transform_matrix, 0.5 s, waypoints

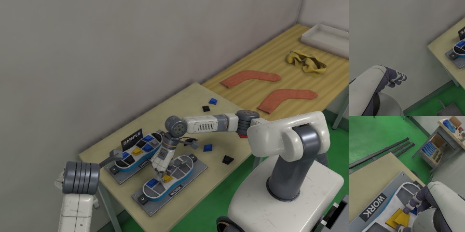R 469 41 52, -2 0 -100, -17 99 1, 11, tips 15 28 124, 15 65 126, 6 45 63, -10 43 56, -22 42 51. L 451 350 312, 0 0 -100, -100 0 0, 96, tips 15 12 123, 21 -106 124, 4 -106 125, -13 -107 122, -28 -104 102. Camera -57 443 1010, 55 -48 -68, -69 -73 -4
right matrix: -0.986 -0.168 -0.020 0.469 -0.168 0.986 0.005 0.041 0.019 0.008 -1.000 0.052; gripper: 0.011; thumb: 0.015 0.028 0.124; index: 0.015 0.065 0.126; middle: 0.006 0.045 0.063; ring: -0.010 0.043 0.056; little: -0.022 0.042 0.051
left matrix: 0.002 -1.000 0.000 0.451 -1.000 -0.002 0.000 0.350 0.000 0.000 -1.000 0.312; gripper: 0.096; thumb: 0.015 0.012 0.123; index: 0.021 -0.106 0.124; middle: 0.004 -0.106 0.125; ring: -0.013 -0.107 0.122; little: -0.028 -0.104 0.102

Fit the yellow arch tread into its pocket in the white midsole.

right matrix: -0.986 -0.168 -0.007 0.464 -0.168 0.984 0.056 0.062 -0.002 0.056 -0.998 0.063; gripper: 0.018; thumb: 0.015 0.024 0.124; index: 0.015 0.069 0.125; middle: 0.006 0.043 0.071; ring: -0.010 0.041 0.065; little: -0.021 0.040 0.059
left matrix: 0.002 -1.000 0.000 0.452 -1.000 -0.002 0.001 0.349 -0.001 0.000 -1.000 0.312
